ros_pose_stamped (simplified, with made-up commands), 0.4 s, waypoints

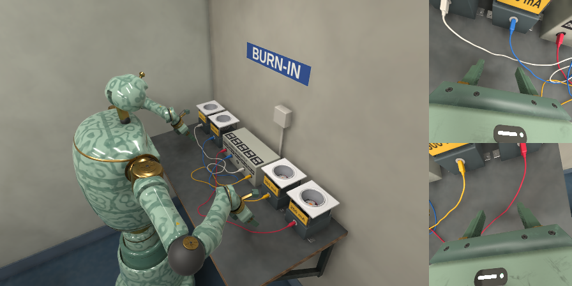R 402 -377 104, 52 1 -86, -1 -100 -1, 70. L 434 279 103, 52 0 -85, 0 -100 0, 69. Base. Camera 2 -914 960, 36 73 -59, 88 -47 -5
right_pose: {position: {x: 0.4024, y: -0.3768, z: 0.1035}, orientation: {x: -0.963, y: 0.005, z: -0.268, w: 0.004}}
right_gripper: {position: 0.0697}
left_pose: {position: {x: 0.4342, y: 0.2793, z: 0.1034}, orientation: {x: 0.963, y: -0.001, z: 0.271, w: 0.001}}
left_gripper: {position: 0.0686}
base: {forward: 0.0000, left: 0.0000, turn_left: 0.000}

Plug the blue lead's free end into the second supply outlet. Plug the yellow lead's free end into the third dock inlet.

right_pose: {position: {x: 0.4029, y: -0.3766, z: 0.1035}, orientation: {x: -0.964, y: 0.005, z: -0.267, w: 0.004}}
left_pose: {position: {x: 0.4076, y: 0.3415, z: 0.1001}, orientation: {x: 0.964, y: -0.002, z: 0.265, w: -0.001}}
base: {forward: -0.0001, left: 0.0000, turn_left: 0.000}
